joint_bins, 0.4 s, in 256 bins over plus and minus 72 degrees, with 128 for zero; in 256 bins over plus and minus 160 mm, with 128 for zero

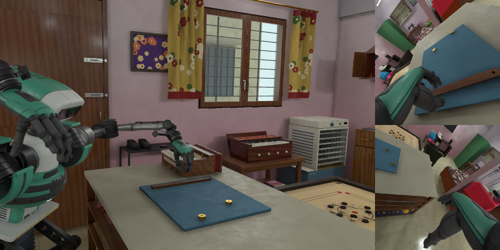R joints 143 90 -65 115 -78 113 -152, 343 -384 318, 0 0 -100, 100 0 0, 96, tips 15 -12 123, 21 106 124, 4 106 125, -13 107 122, -28 104 102. L joints 134 82 -114 95 116 -60 -35, 550 378 76, 5 -3 -100, -74 67 -6, 31, tips 15 -24 124, 24 -70 126, 7 -70 126, -10 -40 66, -21 -40 59. Torso joints 147. Base. Camera 719 -963 466, -11 98 -13, 99 11 2

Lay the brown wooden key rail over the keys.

128 127 128 127 128 129 128 255 128 128 128 128 128 128 128 128 128 128 128 128 128 128 128 127 119 123 120 145 124 102 82 128 128 128 128 128 128 128 128 128 128 128 128 128 128 128 127 128 128 128
